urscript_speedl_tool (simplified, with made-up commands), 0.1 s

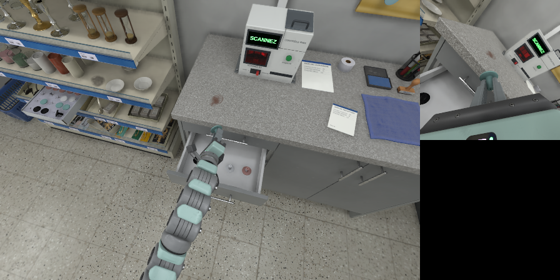R 32 675 420, 23 35 91, 52 -83 19, 16. Base. Head 60 60. Camera 1603, 0 87 50, 100 0 0

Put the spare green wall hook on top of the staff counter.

speedl(in_tool([0.050, 0.064, 0.050, -0.13, 0.02, 1.35]), a=5)
rq_move(255)
set_base([0.000, 0.000, 0.00])
set_head([0.00, 0.00])
